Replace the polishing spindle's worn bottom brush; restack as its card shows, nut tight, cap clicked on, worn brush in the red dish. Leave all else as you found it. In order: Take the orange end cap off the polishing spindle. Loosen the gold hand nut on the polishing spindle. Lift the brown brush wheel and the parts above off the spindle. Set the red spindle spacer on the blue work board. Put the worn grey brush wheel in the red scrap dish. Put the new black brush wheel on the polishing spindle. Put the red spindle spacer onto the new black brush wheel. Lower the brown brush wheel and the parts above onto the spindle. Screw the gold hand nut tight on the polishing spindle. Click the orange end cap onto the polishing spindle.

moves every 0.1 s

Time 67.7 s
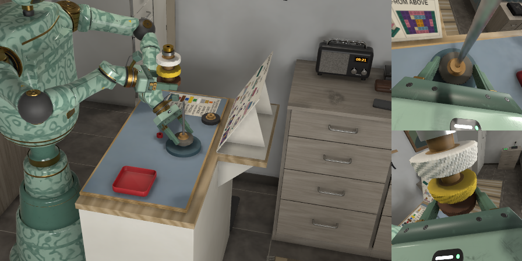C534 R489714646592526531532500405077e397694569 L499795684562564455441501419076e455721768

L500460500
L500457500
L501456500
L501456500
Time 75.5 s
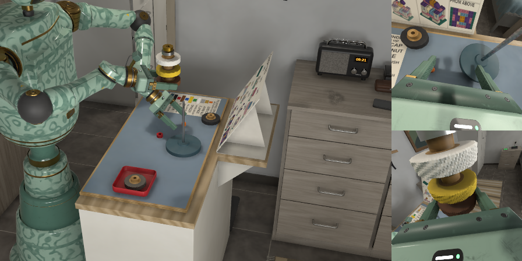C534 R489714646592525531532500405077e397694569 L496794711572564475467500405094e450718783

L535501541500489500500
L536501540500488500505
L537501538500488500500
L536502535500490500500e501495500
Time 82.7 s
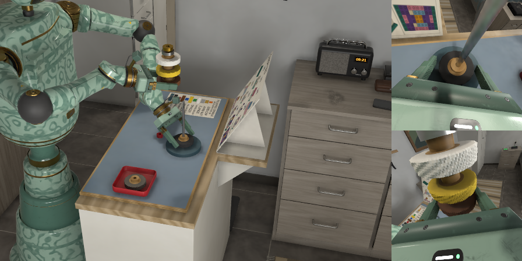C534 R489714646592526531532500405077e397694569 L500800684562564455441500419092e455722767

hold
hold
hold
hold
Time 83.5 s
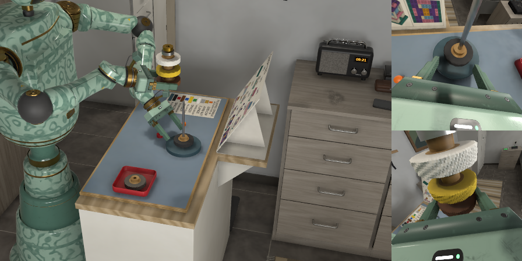C534 R489714646592525531532500405077e397694569 L488796693563565457443501418066e453721775

L455492531499491500500e484507527
L456495530499488500490e483512523
L467500523500490500500e486514514
L480504514500493500500e492511506
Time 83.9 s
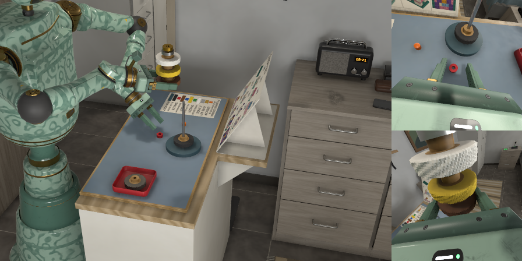C534 R489714646592525531532500405077e397694569 L472795704568564466456500410046e446725785

L491505506500496500500
L498504501
L500502500
hold
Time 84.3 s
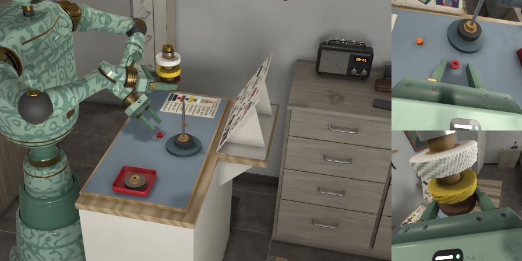C534 R489714646592526531532500405077e397694569 L471797705569564468458500409046e445727785

hold
hold
L504509498
L508517497
L508518497
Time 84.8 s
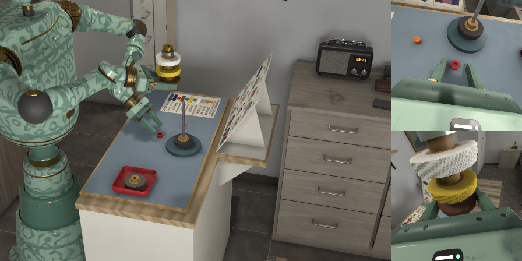C534 R489714646592526531532500405077e397694569 L473801704569565468458500409046e445729783

L507515497
L504509498
L501503499500500500473
L500500499500501499500
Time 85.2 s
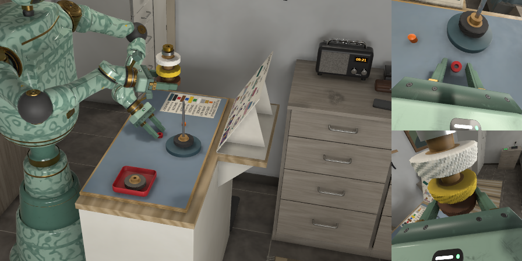C534 R489714646592526531532500405077e397694569 L475805703569565468458500409029e446731781

hold
hold
L500485500501500500500
L502470499501500500495
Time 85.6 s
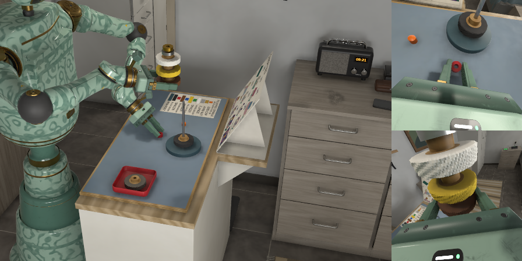C534 R489714646592526531532500405077e397694569 L475803703570564467457501410023e446730782

L507460495500502500500
L512455491500503500500e508472505
L516453488500504500500e510467502
L517453487500504500500
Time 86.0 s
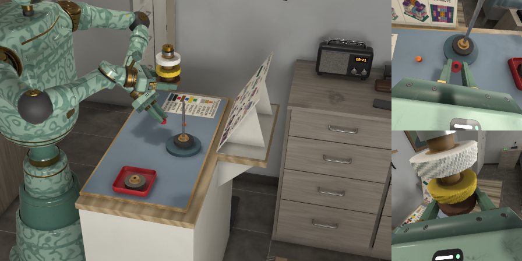C534 R489714646592525531532500405077e397694569 L479784700568564465453501412023e449718784

L517453487500504500500
L517453487499504500500
L518453486499505500500
L520454485500505500500
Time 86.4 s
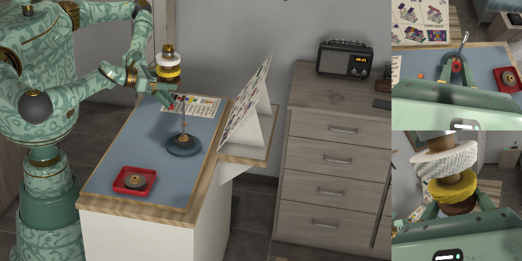C534 R489714646592525531532500405077e397694569 L487763694565564460447501415023e451705784

L522457483500504500500
L523464482499504500500
L520483484499504500500
L515501489
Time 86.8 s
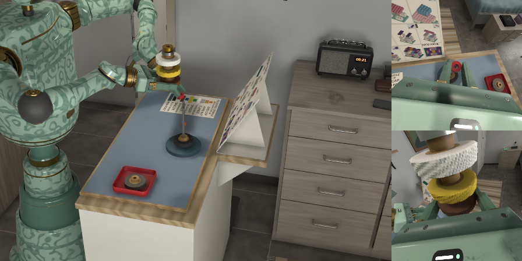C534 R489714646592525531532500405077e397694569 L496749686562564455442500419023e454696780

L508507495
L502505499500500500500
hold
hold
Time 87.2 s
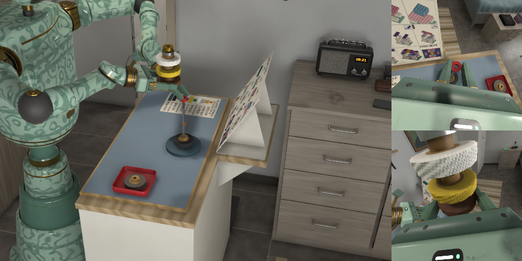C534 R489714646592526531532500405077e397694569 L499752685562564455441500419023e454697778

hold
hold
L499502500
L499504500
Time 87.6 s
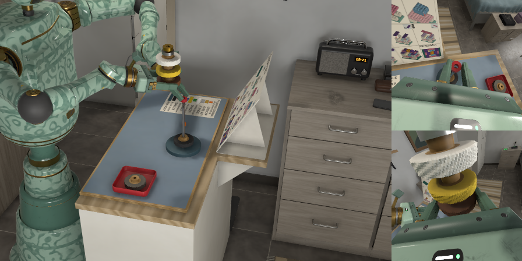C534 R489714646592526531532500405077e397694569 L498752685562564455441500419023e455697778

L499505500
L499504500
L500505500
L500503500
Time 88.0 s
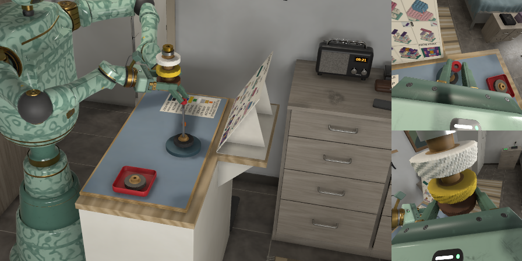C534 R489714646592526531532500405077e397694569 L498754685562564455442500419023e455699778

hold
hold
hold
L499506500
L499514500
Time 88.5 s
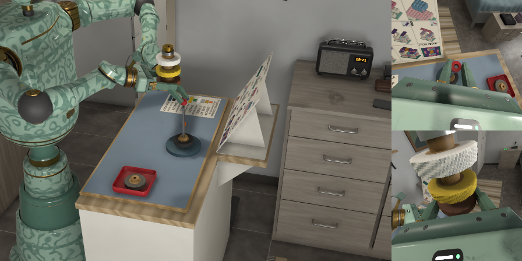C534 R489714646592525531532500405077e397694569 L498756685562564455442500419023e455699778

L499519500e501509498
L499521501e501510497
L499529501
L500546501501500502500
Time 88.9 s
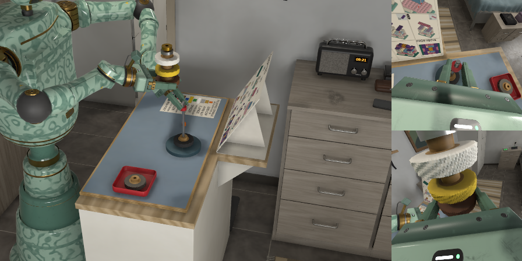C534 R488714646592525531532500405077e397694569 L498765685563564455442500419024e455705777

L502543499
L501540500
L500539500
L500537500
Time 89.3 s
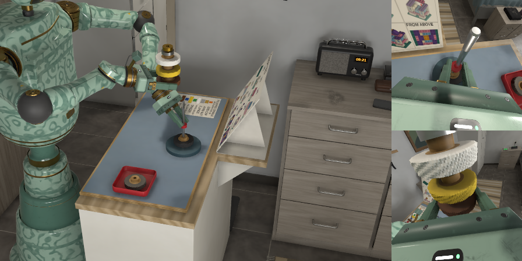C534 R489714646592525531532500405077e397694569 L499783684562564455441500419024e455716773

L500528500
L499517500
L499507500
L500502500500500500520
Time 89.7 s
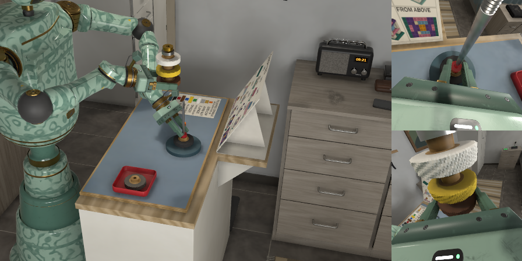C534 R489714646592526531532500405077e397694569 L499792684562564455442500419024e454722772

hold
L500500501501501499500
hold
hold
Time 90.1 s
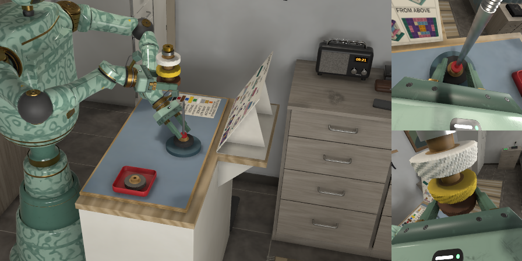C534 R489714646592526531532500405077e397694569 L499792685563564455441501419044e454722772

hold
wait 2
L487496508
L476491517499499501500
L476486520496495504500
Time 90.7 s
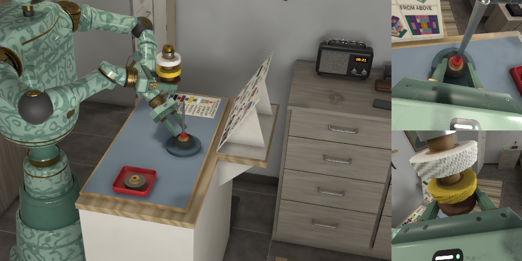C534 R489714646592526531532500405077e397694569 L494791688562564455441500419044e452722776

L481483519492489509500
L491481516485478518500
L500479513479469525503e496489513
L504477511477464527500
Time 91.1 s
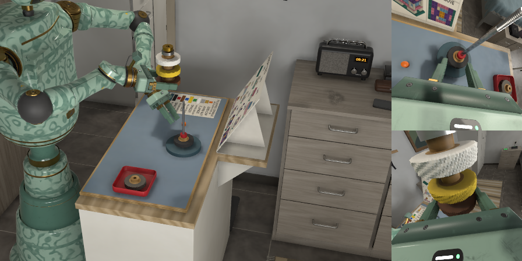C534 R489714646592525531532500405077e397694569 L490783695558570459472470409047e449718785

L506475510478461526500
L506475510479460526500
L507475509479460525500
L507475508480458523500
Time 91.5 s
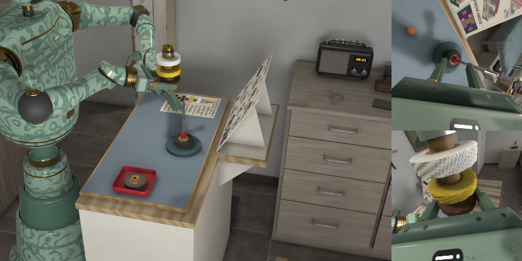C534 R489714646592525531532500405077e397694569 L493772700550580467541444428047e448714787

L507475507482457523500e505485496
L507475506483457522500e506483495
L507475506484456521500e506484494
L507475505485454520500e507485491
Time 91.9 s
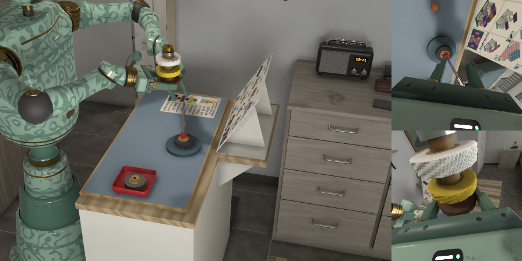C534 R489714646592526531532500405077e397694569 L496761703541587474588455487047e450708785

R500499502 L507474504486453519503e507481491
R501505508 L507475503488453518500
R503513516 L508475504489453518500
R506520524 L508475503490452516500
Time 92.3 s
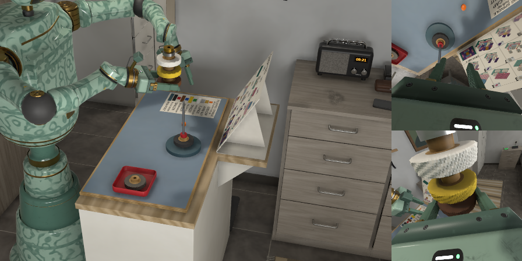C534 R490717649592526531532500405077e400696571 L499750704530594482581485557050e454699781

R508526532 L508475502492451515500
R508529536 L508474501493451515500
R507530536 L508474500494450514500
R507530536 L508474499496450512500
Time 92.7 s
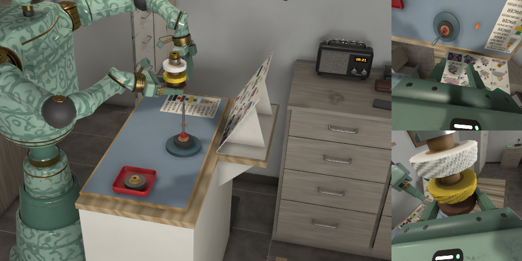C534 R494730664592526531532500405077e411706582 L503739705518598489521507598050e456689773

R508531537 L508474499497450511503
R508531537 L508474498499449511500
R508530536 L508474497500449510500
R507528533 L505475494501451508500
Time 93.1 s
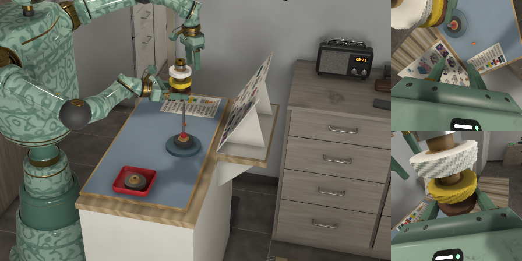C534 R498743680592526531532500405077e418718597 L507728704506600496447506584053e457678761

R505526530 L501478490502456507500
R503522520 L496483487502473504500
R501518510500499500500 L493487485
R500511503 L494492489
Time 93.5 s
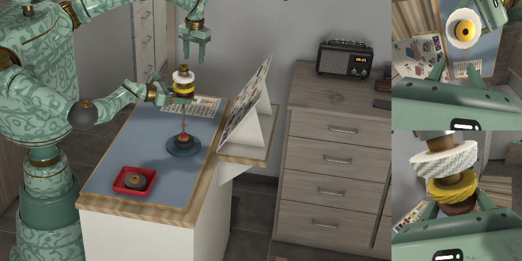C534 R500753689591526531532500405077e420725607 L506720699500600500416500555053e456671751

R499505501
L499499499
hold
R499499500
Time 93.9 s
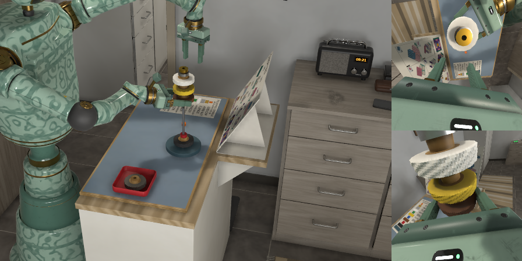C534 R500755689591526531532500405077e420726607 L505719697500600500417500555053e456671750

hold
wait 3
R499501500
R499504499499500499500
R499505500
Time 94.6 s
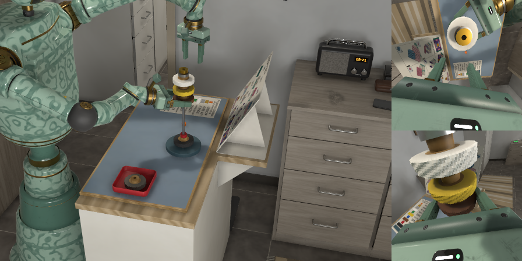C534 R500756689591526531532500405077e419726607 L505719697500600500417500555053e456671750

R499504500
R499504500
R499505500
R499505500
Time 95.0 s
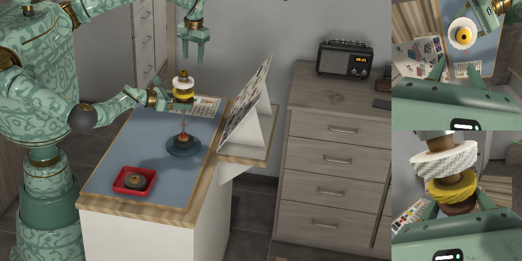C534 R500759689592525531532499405077e419728608 L505719697500600500417500555053e456671750

R499504500
R499504500
R499504500
R499505500
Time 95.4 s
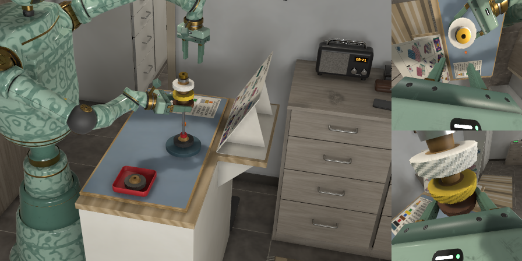C534 R500761689592525531532499405077e418729608 L505719697500600500417500555053e456671750

R499504500
R499502500
hold
hold
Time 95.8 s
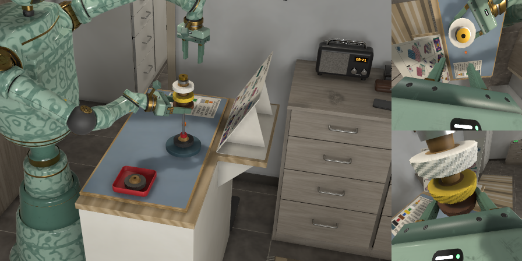C534 R500763689592525531532499405077e418730609 L505719697500600500417500555053e456671750

hold
L493503493
L487507485500499500500
L483510478
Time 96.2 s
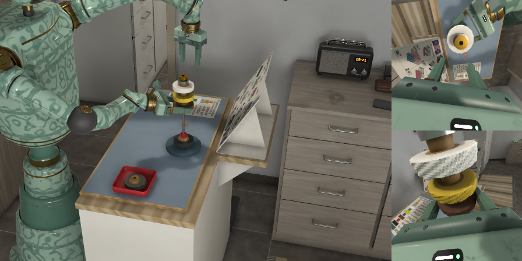C534 R500763689592525531532499405077e418730609 L502722693500600500416500554053e456671749

L481512475
L485513480
L491514489
L496515496
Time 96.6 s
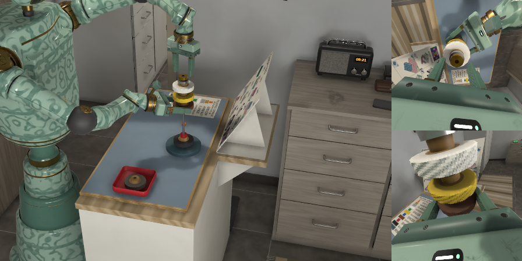C534 R500763689592525531532499405077e418730609 L497728686500600500416500554053e457672746

L498513499
L499508499
L499503500500501500460
L499500500500501500460
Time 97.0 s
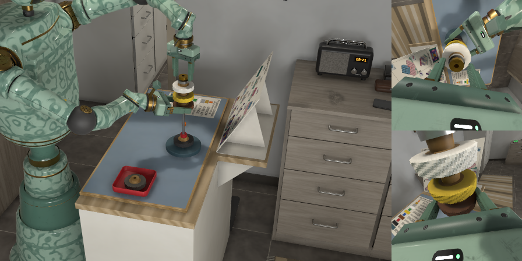C534 R500763689592525531532499405077e418730609 L497731686500600500416500555053e457674746

L499499500500501500460
hold
hold
hold
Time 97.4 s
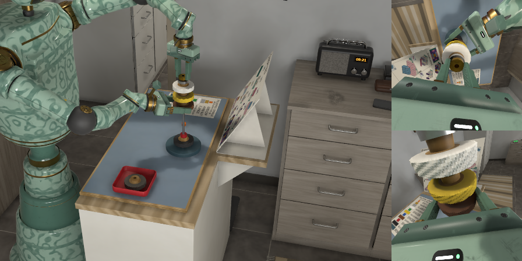C534 R500763689592525531532499405077e418730609 L497731685500600500417500556031e457674746

L499500500500500500469
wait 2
R499501500500501500500 L500500500
R499503501
R499503501
